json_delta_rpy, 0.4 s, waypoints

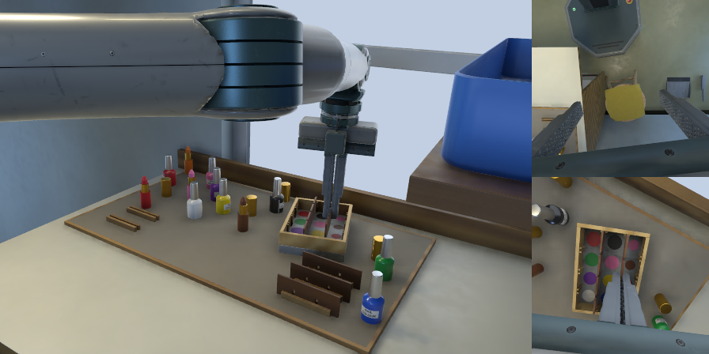R 630 -628 66, 1 0 -100, 14 -99 0, 2. L 355 72 325, 0 0 -100, 0 100 0, 128. Base. Camera -109 -792 419, 87 34 -36, 38 -92 3

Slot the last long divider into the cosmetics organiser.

{"right": {"position": {"x": 0.5, "y": -0.5, "z": -5.1}, "grip": 0.00}, "left": {"position": {"x": -0.5, "y": -0.1, "z": 0.2}}}
